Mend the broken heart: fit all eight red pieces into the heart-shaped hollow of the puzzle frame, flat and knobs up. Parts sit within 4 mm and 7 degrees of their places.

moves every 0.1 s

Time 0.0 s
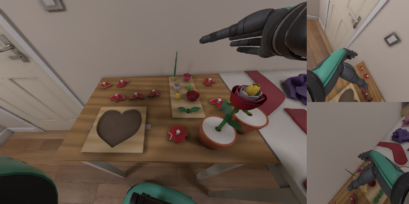C549 R541523322449539577585507552096t515488623i521606624m504606625r487607622l472604602e618530241 L402514304553537576585470456096t515512623i521394624m504394625r487393622l472396602e381564220

hold
R500497499 L500497499
R500491499e498497499 L500492498e500497507
R500484498501500500500e497492498 L499485498501500500500e500493510
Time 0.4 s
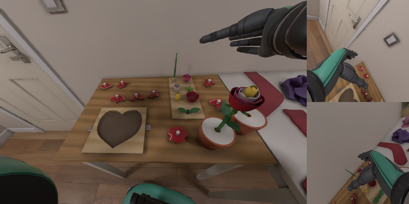C548 R541523322449539577585507552096t515488623i521606624m504606625r487607622l472604602e618530241 L402513304553537576585469456096t515512623i521394624m504394625r487393622l472396602e381564222

R499478498e496485496 L499479498e499486510
R499475498e496483496 L500476498e497481512
R500473499e496480496 L500474499e497477511
R501478500e497482495 L500478500e498479506
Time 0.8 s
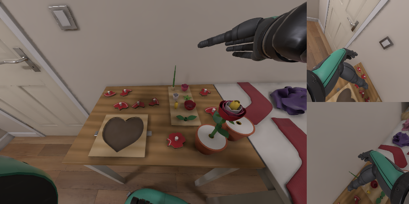C545 R543523326450538577585506552096t515488623i521606624m504606625r487607622l472604602e618535245 L403514309553536576584470455096t515512623i521394624m504394625r487393622l472396602e381569233

R501482500e497483494 L500482501e500482503
R500481500e497482494 L501481501e501482502
R500479500e497479494 L501478500e500480503
R500478500e497479495 L500478500e500479503
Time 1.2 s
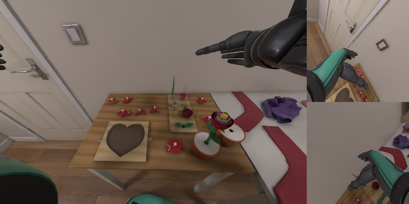C543 R544525331450538578585506552096t515488623i521606624m504606625r487607622l472604602e618538247 L405516315554536576584470455096t515512623i521394624m504394625r487393622l472396602e382572239

R500480500e497480495 L500480500e500480503
R500482501e497482495 L501482500e501482502
R500481501e497482496 L500480501e501481504
R500481500e497482496 L500481501e501482504
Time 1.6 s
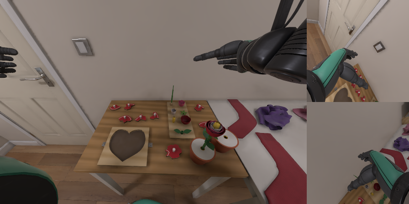C541 R545527335450538578585506552096t515488623i521606624m504606625r487607622l472604602e617540248 L406518319554536576584470455096t515512623i521394624m504394625r487393622l472396602e384574245

R501482500e498483496 L500481500e501482505
R501484501e498484496 L501483500e502484505
R501483501e497484497 L500483501499500500500e503484507
R500485501e497485497 L500485501e505486507
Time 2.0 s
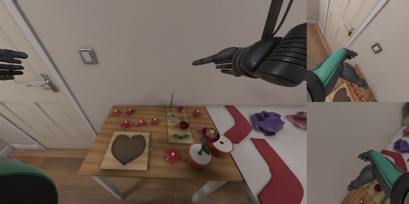C539 R546529339450538578585507552096t515488623i521606624m504606625r487607622l472604602e617542250 L407520322554537576584469455096t515512623i521394624m504394625r487393622l472396602e385576250

R500489501499500500500e498487496 L500488501e508490505
Re498494498 L501495501e507497507
Le504501506
hold
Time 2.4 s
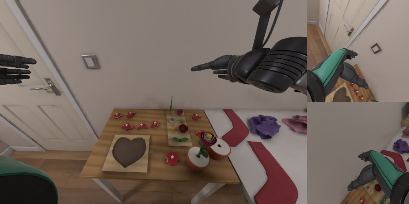C538 R547532341450539577585507552096t515488623i521606624m504606625r487607622l472604602e617544250 L407523324554537576584469455096t515512623i521394624m504394625r487393622l472396602e388578254

hold
hold
hold
Li499500500m500504500
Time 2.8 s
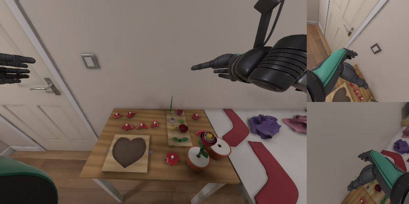C538 R547532341450539577585507552096t515488623i521606624m504606625r487607622l472604602e617544250 L407522324554537576584469455096t515512623i521394624m504394625r487393622l472396602e388578255

Li498500500m500524497r500516501l500505502
Li496500500m501550480r500543492l502529507
Li495500500m502554456r502561465l506557491
L500499500m502533457r503547448l507557463
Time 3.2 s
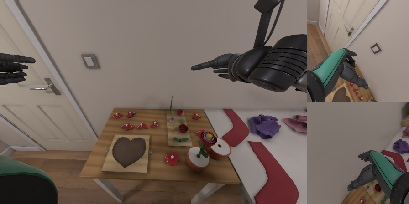C538 R547532341450539577585507552096t515488623i521606624m504606625r487607622l472604602e617544250 L407522324554537576584469455077t515512623i517394624m505445603r488440610l474430608e388578254

Lm501511475r502521459l504531455
Lm500502493l501507468
Lm500501495l500500490
L500500500t500499501i500502501r500499496l501500495
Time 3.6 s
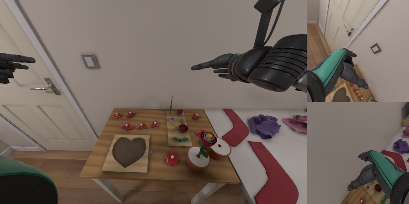C538 R547532341450539577585507552096t515488623i521606624m504606625r487607622l472604602e617544250 L407522324554537576584469455071t515512623i515396624m506456576r490461569l479462562e388578255

L500505505500502501500t500493501i500507501e501502494
L500513512499504502500t500488502i500512501l500499498e500504486
R500500500 L500522521499507503500t500486501i500512500e503508484
L501528527499509504500i500511500
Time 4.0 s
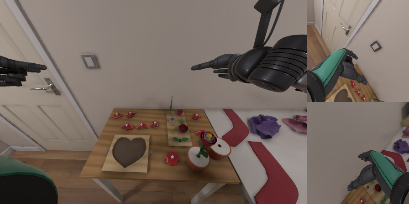C538 R547532341450539577585507552096t515488623i521606624m504606625r487607622l472604602e617544251 L407529331558540571581472449050t515498626i515410626m506456574r490460566l478461559e389580250

L503533532498511504500i500511500
L506537534498512504500t500496499i500511500
L509539534499512505500t500491500i500511500e509511499
L512538534499512505500t500489500i500505500
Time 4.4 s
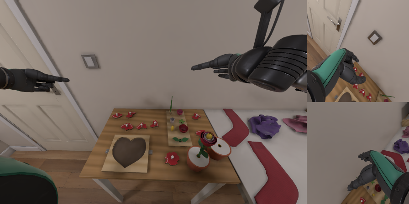C538 R547532341450539577585507552096t515488623i521606624m504606625r487607622l472604602e617544250 L411545345567546559573475436035t515491625i515424626m506457574r490460566l478461559e392584248

L515538533500512505500t500490500i500504500
L518538531500513505500t500491500
L521539529500513505500t500500499i500506499m500500499r500500499
L523538528500512506500t500501500i500501500m500500501
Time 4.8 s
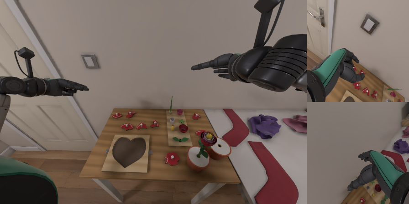C538 R547532341450539577585507552096t515488623i521606624m504606625r487607622l472604602e617544250 L419562357573551545561480423026t515483624i516428625m506457574r490460566l478461559e393586249

L525538526500512506500t500501500m500500501
L527538523500512505500t500494500i500503500m500500499l501500499
L529538521501512505500t500498500i499500500m500499500l501500500
L530537519501513505500t500497500
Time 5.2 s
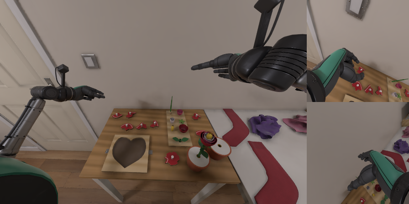C538 R547532341450539577585507552096t515488623i521606624m504606625r487607622l472604602e617544250 L431578367576557531547484413023t515481624i515428626m506456574r490460566l479461559e394585253

L531537516501513505500m500500501
L533538513502512505500i500499500
L534538510502512505500
L535537507502513505500
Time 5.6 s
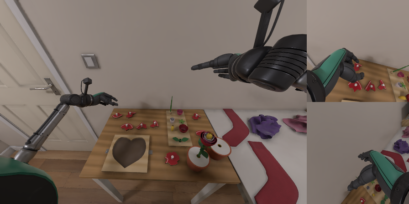C538 R547532341450539577585507552096t515488623i521606624m504606625r487607622l472604602e617544250 L445594372577562518531489406023t515480625i515427626m506456575r490460566l479461559e396587259

L536537504502513505500
L536538501503512505500
L536538498503512505500
L535537496503513505500
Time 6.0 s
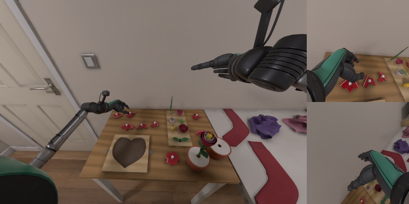C538 R547532341450539577585507552096t515488623i521606624m504606625r487607622l472604602e617544250 L460611371574567506514494401023t515480625i515427626m506456575r490460566l479461559e402590263

L534537492503513504500
L533537490503512504500
L529534488502511504500
L524528489502509503500
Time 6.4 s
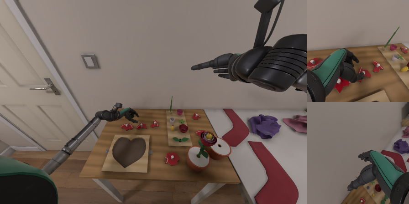C538 R547532341450539577585507552096t515488623i521606624m504606625r487607622l472604602e617544250 L473626367570571496496498400023t515480625i515427626m506456575r490460566l479461559e408594265

L516523491502506502500
L509517494501504501500
L503510497
hold
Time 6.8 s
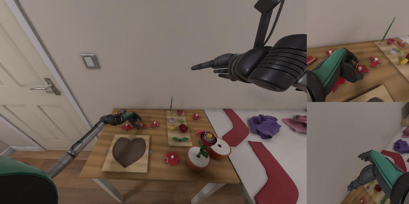C538 R547532341450539577585507552096t515488623i521606624m504606625r487607622l472604602e617544250 L477633365569572494491500400023t515480625i515427626m506456575r490460566l479461559e410596264

hold
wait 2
L503501501501500499500t500498500i500502500
L505503503t500495500i500506500
L504505502500500499500t500495500
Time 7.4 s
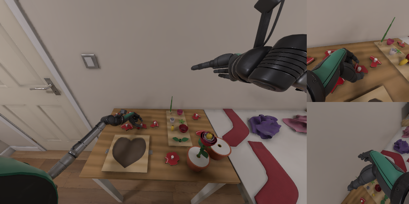C538 R547532341450539577585507552096t515488623i521606624m504606625r487607622l472604602e617544250 L478633365570571494491501400020t515478625i515429626m506457574r490460566l479461559e411597265

L501506501t500495500i500506500
L500506500t500495500i500506500
L500504500t499496500i500506500
L500502500t499495500i500506500
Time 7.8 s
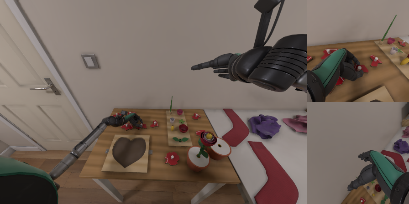C538 R547532341450539577585507552096t515488623i521606624m504606625r487607622l472604602e617544250 L478636366570571494491500400010t515471625i515436626m506457574r490460566l479461559e412597265

Lt500495500i501506500
Lt500495500i501506500
Lt500495500i501507500
Lt500497499i500504499
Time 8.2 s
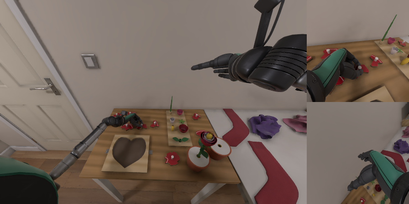C538 R547532341450539577585507552096t515488623i521606624m504606625r487607622l472604602e617544250 L478636366570571494491500400003t515468625i516442627m506457574r490460566l479461559e412597265

Lt501494498i501507497m500500497r500499498l500500498
Li501506497r500500497
Lt501490498i501508498m500500497r500500497l500500497
Lt500491498m500500497r500500497
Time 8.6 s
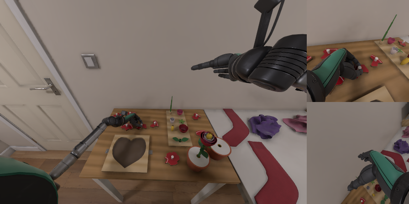C538 R547532341450539577585507552096t515488623i521606624m504606625r487607622l472604602e617544250 L478636366570571494491500400003t515467625i516443626m506456572r490460563l479461557e412597265

Lm500500497r500500497l500500498
L500498499
L500492500t501492498m500500497r500499498l500499498
L500484500
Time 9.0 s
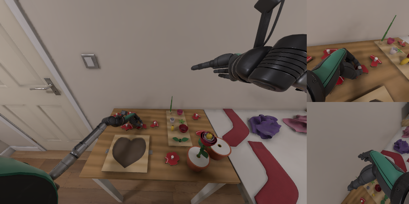C538 R547532341450539577585507552096t515488623i521606624m504606625r487607622l472604602e617544250 L478635366570571494491500400002t514467625i516442626m506456568r490460560l478460555e412597265

L499477497500498500500
L497474493500495500500
L495481486500490500500
L494490479500485500500
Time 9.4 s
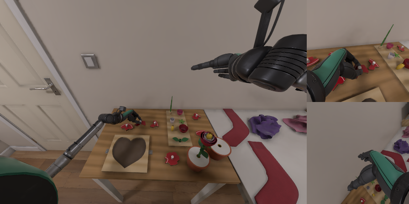C538 R547532341450539577585507552096t515488623i521606624m504606625r487607622l472604602e617544250 L477626364570571498497501400002t515467625i516442626m506456567r490459559l478460554e408596260

L494496476500482500500
L494498476500482500500
L494500476500482500500
L494501476500482500500
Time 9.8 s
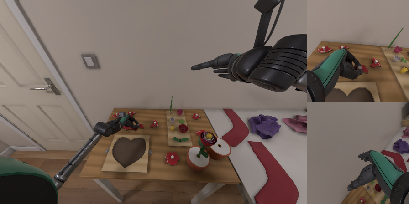C538 R547532341450539577585507552096t515488623i521606624m504606625r487607622l472604602e617544250 L474624353568571519526501403002t515467625i516442626m506456567r490459559l478460554e412601243

L494501476500482500500
L494501476499482500500e531509459
L494501476499482500500e533505460
L494501476500482500500e531501463
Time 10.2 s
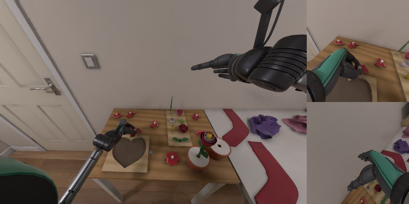C538 R547532341450539577585507552096t515488623i521606624m504606625r487607622l472604602e617544250 L470625344560571536551500414002t515467625i516442626m506456567r490459559l478460554e424605226

L495501476500481501500e526498466
L495502476499481501500e523496469
L495501476499482500500e522494472
L495501476500482500500e520493474
